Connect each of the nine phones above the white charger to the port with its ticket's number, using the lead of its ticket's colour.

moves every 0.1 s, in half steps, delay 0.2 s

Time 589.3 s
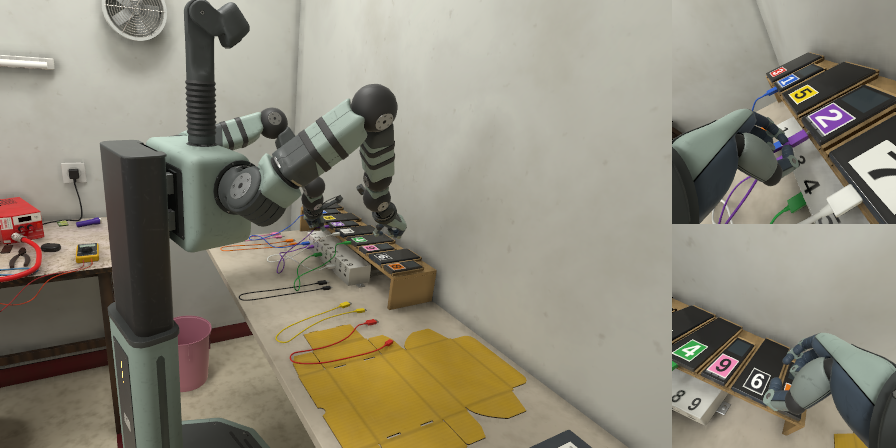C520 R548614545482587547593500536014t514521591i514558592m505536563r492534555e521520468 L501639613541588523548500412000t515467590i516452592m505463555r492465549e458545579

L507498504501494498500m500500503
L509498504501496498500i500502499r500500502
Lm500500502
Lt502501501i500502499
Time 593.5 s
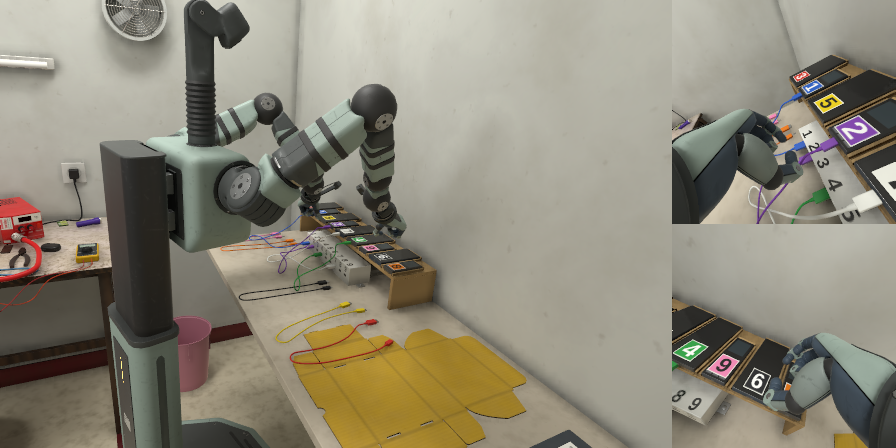C520 R548614545482587547593500536014t514521591i514558592m505536563r492534555e521520468 L493626609531593521557500418008t515476590i515446591m505463562r492467556e454535577

L456468481486508524500e476464490
L464474487488506519500e484470479
L479486492492504512500e493482483
L490494497e500496496
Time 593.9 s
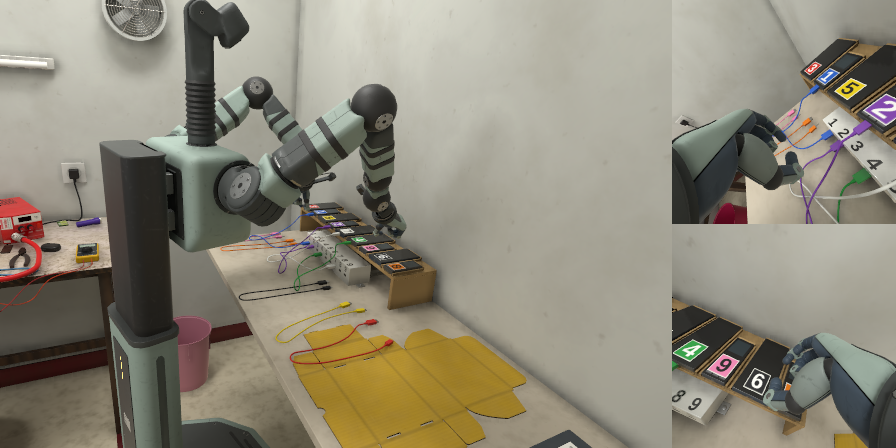C520 R548615546482587547593500536014t514521591i514558592m505536563r492534555e521520468 L484618604516598510552500414010t515477590i515445592m505463562r492467556e447525576

hold
hold
hold
hold
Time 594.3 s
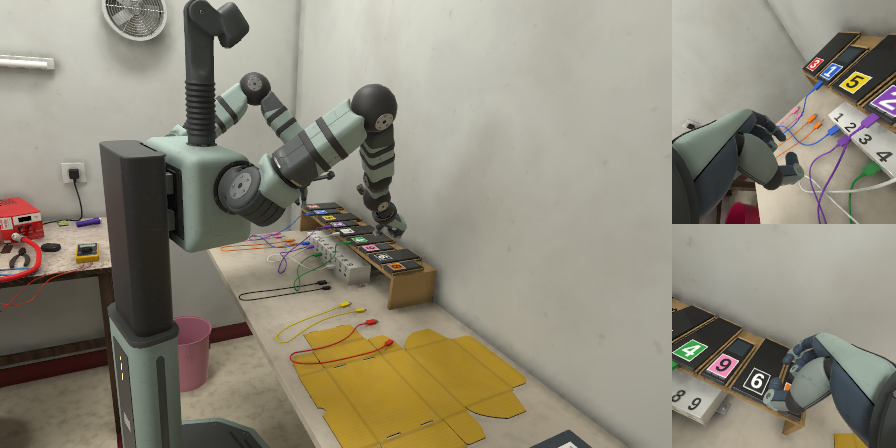C520 R548615545482587547593500536014t514521591i514558592m505536563r492534555e521520468 L481617603511599506550500413011t515477590i515444592m505463562r492467556e445522574

B499498499
B497490495
B494480489
B490469484
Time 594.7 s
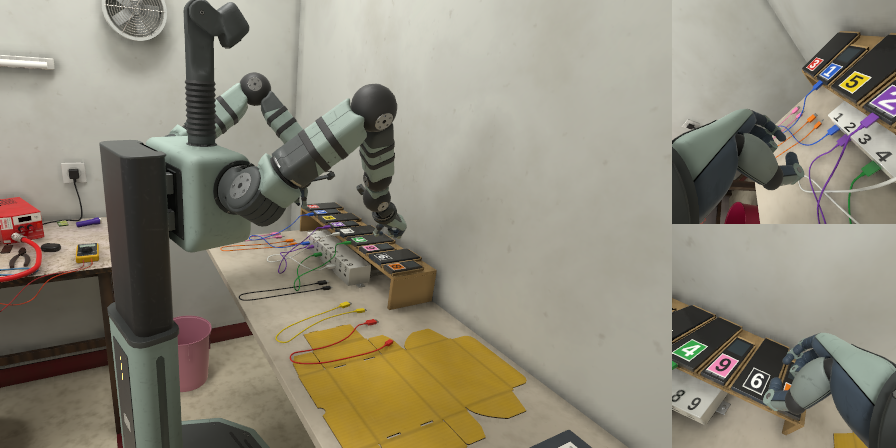C520 R548614545482587547593500536014t514521591i514558592m505536563r492534555e521520468 L482617603511599506550500413011t515477590i515444592m505463562r492467556e446522574

B487460479
B484453475
B482448473
B481445471
